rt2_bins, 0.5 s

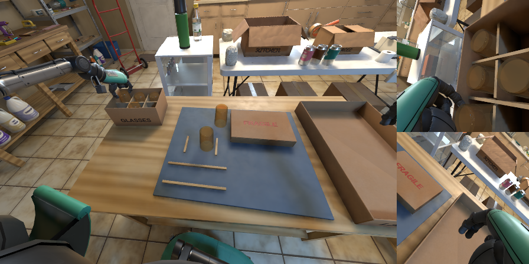R 502 -326 205, 0 0 -100, 93 37 0, 60, tips 15 9 124, 23 84 125, 7 85 125, -10 40 66, -21 39 60. L 572 577 105, 17 36 -92, -89 46 2, 29, tips 15 -16 125, 16 -75 126, 6 -45 62, -10 -42 56, -22 -41 51. Base. Head 20 40. Camera 151 29 475, 60 26 -75, 34 -94 -6

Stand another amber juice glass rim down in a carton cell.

0 128 128 128 128 128 128 95 128 128 128 128 128 128 128 128 128 128 128 128 128 128 128 128 128 124 128 128 128 217 128 128 128 128 128 128 128 128 128 128 128 128 128 128 128 128 128 128 128 128
